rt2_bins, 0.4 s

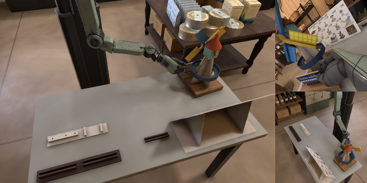R 423 484 86, 24 91 -35, 95 -29 -10, 0, tips 19 46 148, 22 65 150, 8 54 76, -13 52 68. Camera 1079 -274 876, -58 35 -74, 51 86 0

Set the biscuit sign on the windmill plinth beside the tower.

0 130 128 126 128 128 128 255 128 128 128 128 128 128 128 128 128 128 128 128
